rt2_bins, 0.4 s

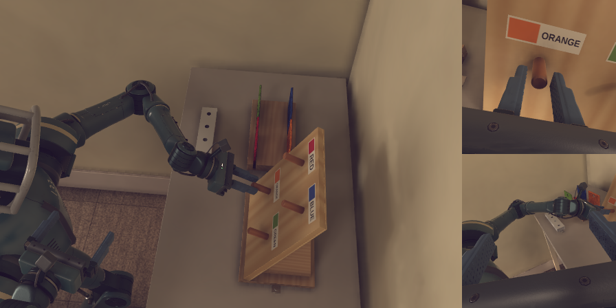R 257 -107 409, 26 96 -14, 96 -27 -5, 110. L 586 217 145, 88 0 -47, 0 -100 0, 29. Base. Camera 572 -624 1342, -3 62 -79, 100 8 2

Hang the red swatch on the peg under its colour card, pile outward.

0 128 128 128 128 128 128 0 100 170 134 128 133 128 65 128 128 128
